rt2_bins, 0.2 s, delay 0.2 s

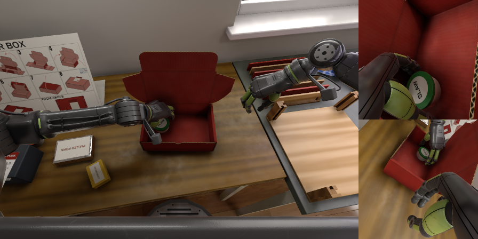R 435 -252 943, -1 0 -100, 4 100 0, 21, tips 15 28 124, 24 64 125, 7 65 125, -10 40 66, -21 39 60. L 448 71 825, 14 11 -99, -66 75 -1, 88, tips 14 5 124, 24 -98 126, 6 -97 126, -10 -40 61, -22 -39 55. Base. Head 0 57. Camera 93 -1 1408, 54 0 -84, 0 -100 0

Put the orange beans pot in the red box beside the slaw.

0 128 128 128 128 128 128 199 128 128 128 128 128 128 128 128 128 128 128 128 128 128 128 128 128 137 128 128 128 23 128 128 128 128 128 128 128 128 128 128 128 129 128 128 129 128 128 128 128 128
